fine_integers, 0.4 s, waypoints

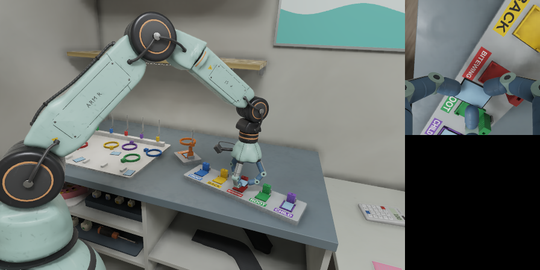R 355 -387 55, -7 1 -100, 96 -26 -6, 31, tips 0 -24 132, 21 11 132, -21 11 133. Base. Camera -365 -470 487, 89 28 -35, 31 -95 4
35519,-38692,5518,-24584,-18812,734,3105,0,-2389,13190,2053,1092,13218,-2067,1108,13250,0,0,0

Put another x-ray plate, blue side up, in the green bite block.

36037,-44986,3746,-25017,-18293,864,1624,0,-2240,13101,1698,962,13029,-1620,942,13038,-3,0,0
